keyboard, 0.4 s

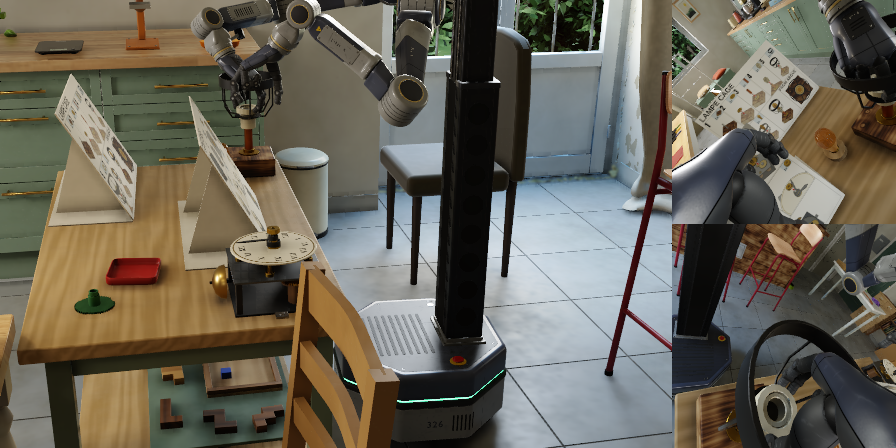R -231 594 2377, 0 100 1, 84 1 -54, 54, tips 14 12 124, 24 82 125, 7 81 125, -10 40 64, -21 40 58. L -178 515 2140, 0 100 0, 98 0 -22, 74, tips 15 -2 125, 24 -91 126, 6 -91 126, -10 -40 66, -21 -39 59. Base. Camera 1576, 0 36 93, 100 -1 0

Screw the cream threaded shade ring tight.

R> f1 w1 e42 x16 thumb 1 2 1 index 0 -4 0 middle 0 -4 0 ring 0 0 -4 little 0 0 -3
